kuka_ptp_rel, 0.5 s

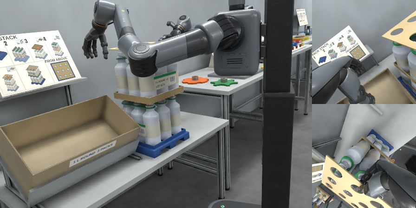R joints -45 98 35 108 -26 55 -83, 487 -267 551, 38 92 6, 6 4 -100, 0, tips 17 40 123, 24 55 125, 6 54 124, -14 43 56. L joints 57 53 -30 107 63 -84 32, 635 138 543, 2 -8 -100, -93 37 -5, 69, tips 17 -4 124, 27 -89 124, 6 -90 125, -16 -89 121. Torso joints 659. Base. Camera -71 1255 669, 36 -89 -28, -93 -35 -9

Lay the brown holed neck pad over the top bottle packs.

R: PTP_REL {A1 0.31, A2 -0.88, A3 -4.34, A4 0.91, A5 2.58, A6 -1.98, A7 -5.21}
